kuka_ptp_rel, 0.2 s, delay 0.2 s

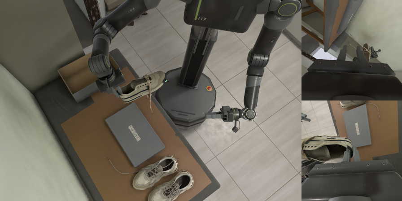R joints 20 48 104 69 -107 -12, 485 -365 372, 10 30 -95, 59 -79 -19, 7. L joints 3 5 64 94 -78 12, 422 75 150, 20 -97 -12, 57 2 82, 30. Torso joints 923. Camera 902 -156 1381, -38 -6 -92, -19 98 2

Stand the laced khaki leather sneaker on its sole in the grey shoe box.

R: PTP_REL {A1 -1.32, A2 6.30, A3 -4.23, A4 4.13, A5 0.55, A6 -8.37}
R: GRIP(0.0)
